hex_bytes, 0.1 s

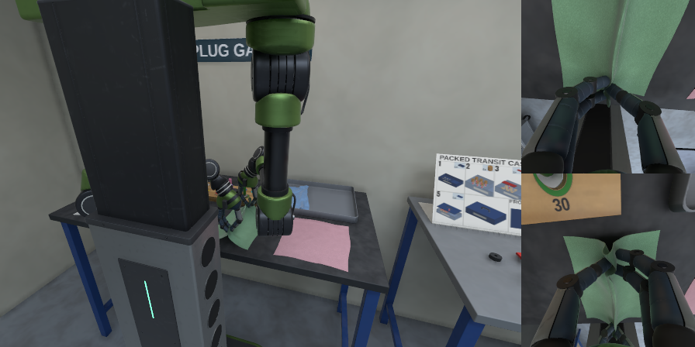R -54 530 948, -2 100 2, 96 2 -28, 0, tips 0 -3 144, 12 18 146, -12 10 146. L -111 530 762, 0 100 0, 96 0 -28, 0, tips 0 6 145, 12 -6 147, -12 -8 146. Base. Camera 577, 0 38 93, 100 -1 0

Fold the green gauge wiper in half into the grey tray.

81881B77E83081B7F2FFF8008008008008008008008008008178297827FD80E7FFFF9800800800800800800800800800800800800
